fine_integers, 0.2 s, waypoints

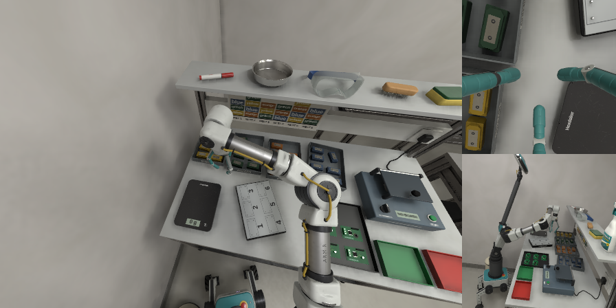R 685 -45 96, -3 -2 -100, -77 64 1, 50, tips 0 -32 200, 27 16 199, -27 16 199. Base. Camera 316 -17 735, 56 -9 -82, -16 -99 0
68485,-4538,9618,13196,-28141,82,4969,0,-3151,19963,2678,1584,19941,-2677,1586,19941,0,0,0

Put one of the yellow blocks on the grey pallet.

75503,-1974,6998,16256,-26535,242,4954,0,-3148,19973,2724,1608,19975,-2724,1608,19975,-9,6,1
